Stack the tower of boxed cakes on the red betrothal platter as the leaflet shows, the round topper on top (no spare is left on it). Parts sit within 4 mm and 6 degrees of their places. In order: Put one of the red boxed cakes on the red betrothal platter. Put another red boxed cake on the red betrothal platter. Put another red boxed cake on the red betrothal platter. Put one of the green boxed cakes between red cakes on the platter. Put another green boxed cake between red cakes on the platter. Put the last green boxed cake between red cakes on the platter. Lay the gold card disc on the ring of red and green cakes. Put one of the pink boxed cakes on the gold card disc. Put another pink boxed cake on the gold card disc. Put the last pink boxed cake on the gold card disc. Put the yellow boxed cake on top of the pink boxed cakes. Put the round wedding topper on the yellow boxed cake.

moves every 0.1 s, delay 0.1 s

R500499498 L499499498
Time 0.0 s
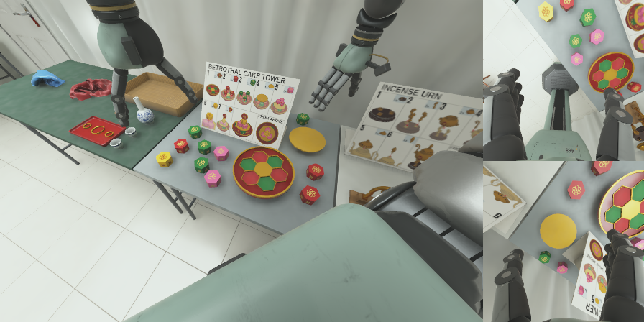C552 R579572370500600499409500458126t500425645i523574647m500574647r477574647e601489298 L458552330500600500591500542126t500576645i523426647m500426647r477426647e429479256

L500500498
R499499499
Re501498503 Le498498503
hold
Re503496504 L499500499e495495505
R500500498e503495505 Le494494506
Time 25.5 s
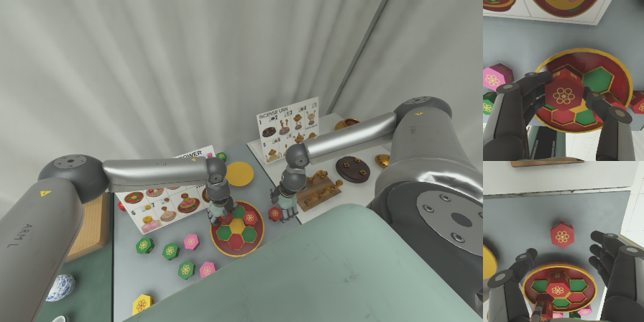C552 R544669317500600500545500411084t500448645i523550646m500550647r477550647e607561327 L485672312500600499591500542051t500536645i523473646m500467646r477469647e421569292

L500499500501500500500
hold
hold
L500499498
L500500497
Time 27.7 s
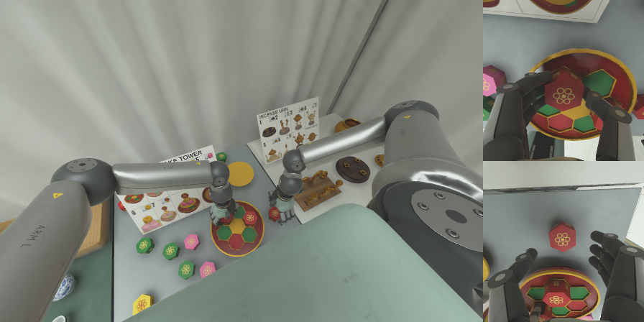C552 R543677317500600500547500412084t500448645i523550646m500550647r477550647e604564329 L487677312500600500591500542051t500536645i523473646m500467646r477469647e423572292

R500523499e493510503
R499520499e492508504
R499513499
R499507499
R500503499
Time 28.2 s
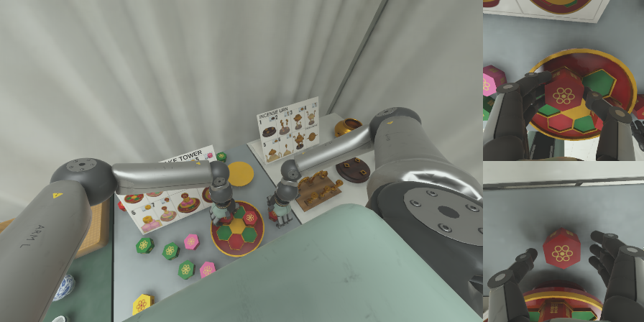C552 R543689317500600500547500412084t500448645i523550646m500550647r477550647e601570330 L487676312500600500591500542051t500536645i523473646m500467646r477469647e423572292

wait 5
R499499499
hold
R499499499
hold
hold
Rt500506500i500496500m500498499r500496500 L499500499t500496500m500504500r500503500
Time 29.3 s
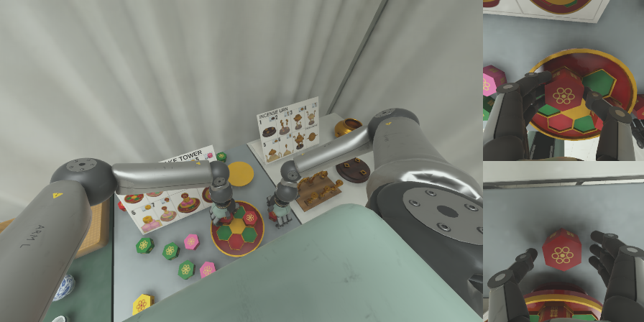C552 R543690317500600500547500412084t500448645i523550646m500550647r477550647e600570331 L487676312500600500591500542051t500536645i523473646m500467646r477469647e423572292

R499500498t500509500i500492500m500494499r500493500 L499501499t500501500m500501500r500501500
Rt500512500i500489500m500491500r500490500 Li500499500m500499500r500499500
R500500499i500488500m500489500r500489500
Rt500507500i500488500m500488500r500488500 Lt500501500i500498500m500499500r500498500
Rt500505500i500495500m500488500r500490500 Lt500501500i500498500m500499500
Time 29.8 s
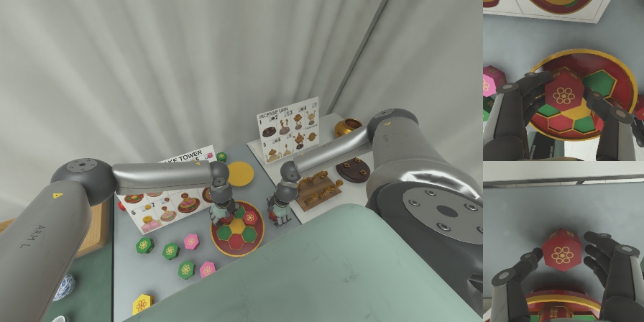C552 R543690317500600500547500412064t500459645i523538646m500540647r477539647e600570331 L486677312500600500591500542054t500538645i523472646m500465647r477467647e423572292

Rt500504500i500495500m500495500r500495500 Lt500505500i500494500m500495500r500494500
Rt500505500i500496500m500496500r500496500 L500499498t500508500i500487501m500492500r500491500
Rt500501500i500499500m500499500r500499500 L500496498t500511500i500484501m500489500r500488500
Rt500504500i500499500m500497500r500498500 L500491499t500512500i500484501m500488500r500488500
Rt500507498i500498499m500495499r500497499 L499481499i500489500r500491500
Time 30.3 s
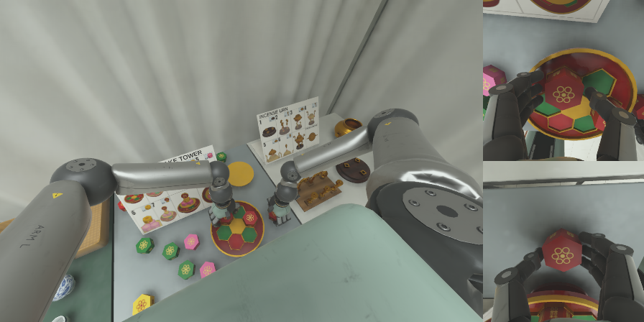C552 R543690317500600500547500412054t500462645i523532646m500534647r477531647e600570331 L487675312500600500591500542075t500547645i523457647m500455647r477456647e423571292

Rt500508498 L497474498t500504500
R499497499t500509498i500496499m500493499r500496499 L487475495500499500500e488475501
R499493499t500508499i500496500m500491499r500496500 L475480492e478472497
R499485499 L459488486500498500500i500499500
R499476499 L446496481
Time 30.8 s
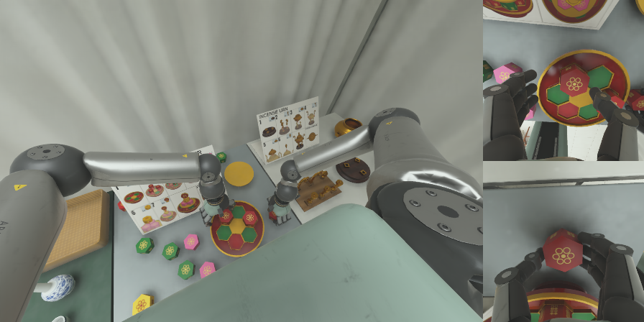C552 R543688317500600500547500412052t500464644i523530646m500534647r477529646e600570330 L479665310500600501590500543083t500551645i523451647m500450647r477451647e417562291

R499468498 L439499479499498500500
R499463498 L436499478499497500500
R497464496500499500500 L438499478500497500500
R492467493501497500500 L438500479500497500500
R481475485500494500500e477492515 L437503479500497500500
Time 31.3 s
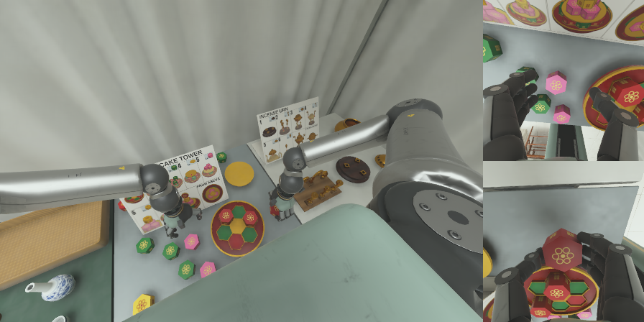C552 R542671316500600500548500412051t500464645i523529646m500533647r477528646e606563329 L446664299500600500588500547083t500551645i523450647m500450647r477451647e389558275

R468484477500491500500e456497527 L437507479500498500500
R456492470500488499500 L435516479500498500500
R450497466500486499500 L437524479500497500500
R448500464500485500500 L444527481500497500500
R449500462500485500500e411512514 L453525483
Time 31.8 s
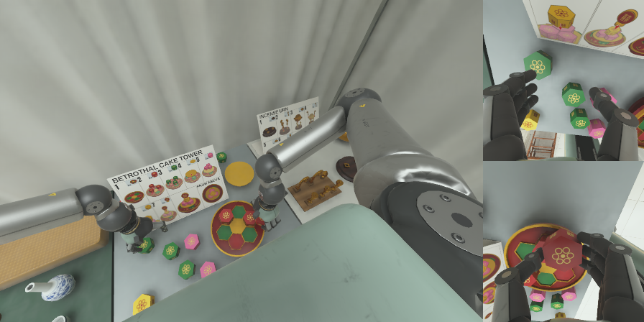C552 R522665303500600501565500424051t500464645i523529646m500533647r477528646e580563342 L412673289500600500585500552083t500551645i523450647m500450647r477451647e369558248

R452502464500485500500e409501505 L470516488500499500500
R456506467500486500500e419500497 L485508494
R467511476500490500500 L496502498
R479515484499494501500
R490513492499496501500
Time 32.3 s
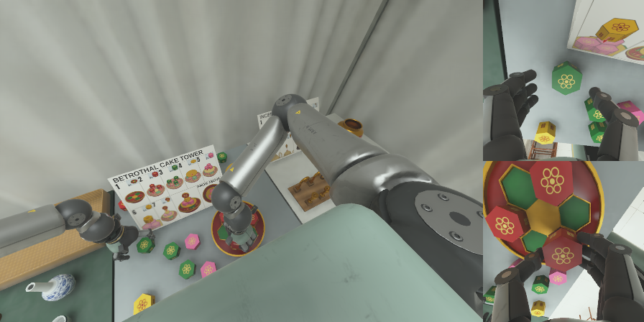C552 R500669288501600501581500441051t500464645i523529646m500533647r477528646e537568344 L400680286501600500585499553083t500551645i523450647m500450647r477451647e366560239

R498508497
R501503499 L501499500
hold
hold
hold
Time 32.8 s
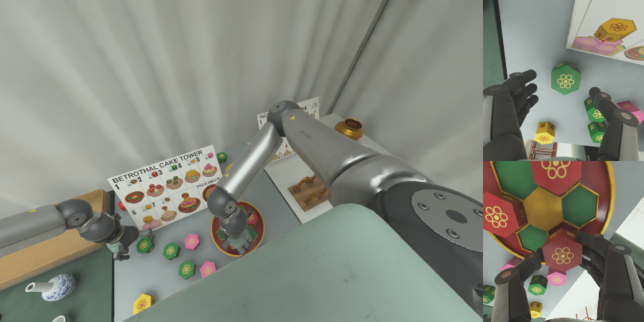C552 R498672286500600500582500443051t500464645i523529646m500533647r477528646e534572342 L400679286500600500585500553083t500551645i523450647m500450647r477451647e365560238

hold
hold
R502500500 L502499500
R503500500 L503499500
hold
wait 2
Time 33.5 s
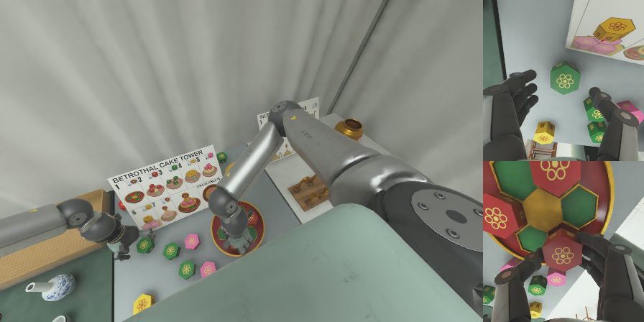C552 R498672286500600500582500443051t500464645i523529646m500533647r477528646e534572342 L401679286500600500585500553083t500551645i523450647m500450647r477451647e365560239

R502499500
R502499501
R502502502500500499500
R503506502
R502508500
R501509500
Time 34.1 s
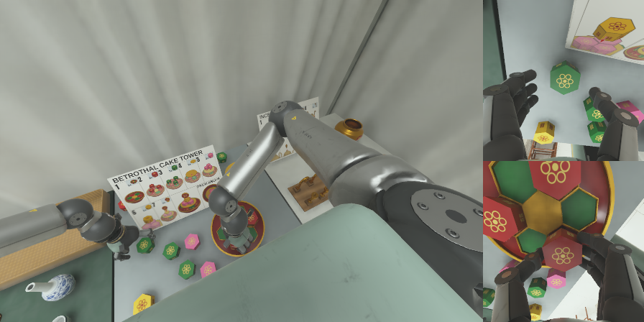C552 R499674287501600500582499443051t500464645i523529646m500533647r477528646e535572342 L401679286500600500585500553083t500551645i523450647m500450647r477451647e365560239

R501508500
R501505499500500499500
R501502499
hold
hold
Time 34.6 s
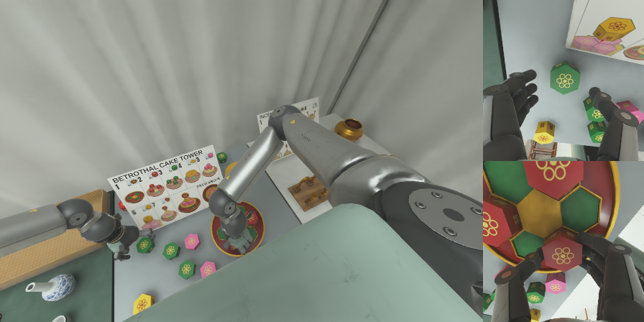C552 R499677287502600500582498443051t500464645i523529646m500533647r477528647e535575342 L401679286500600500585500553083t500551645i523450647m500450647r477451647e365560239

hold
R501500500t500504500i500499500m500496500r500499500 L501499501t500497500i500503500m500503500r500502500
Rt500500499i500499500m500499500r500499500 L501499502t500493500i500506500m500507500r500506500
Rt500499500i500501500m500501500r500501500 L501503502t500490500i500510500m500510500r500509500
Rr500501500 L501507501t500490500i500511500m500511500r500511500
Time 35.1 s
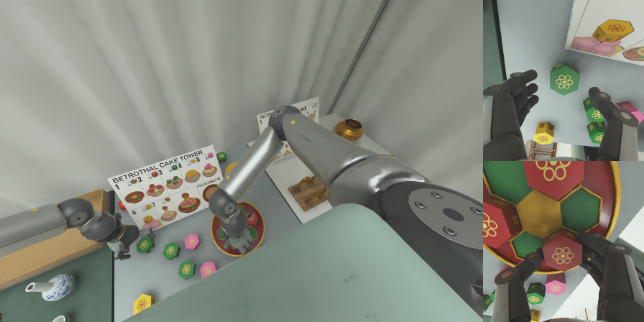C552 R499677287502600500582498443053t500463645i523529646m500534647r477529647e535575342 L401679286500600500585500553079t500549645i523453647m500452647r477452647e366560239

Rt500499500i500502500m500501500r500502500 L501512500i500512500m500512500r500511500
Rt500499500i500502500m500501500r500502500 L501515500t500495500i500511500m500511500r500511500
Rt500495500i500506500m500505500r500506500 L501515500t500493500i500505500m500505500r500505500
Rt500492501i500513500m500508500r500514500 L501513499t500496500i500504500m500504500r500505500
R502496499t500489500i500514500m500510499r500516499 L502509499t500499500m500500499
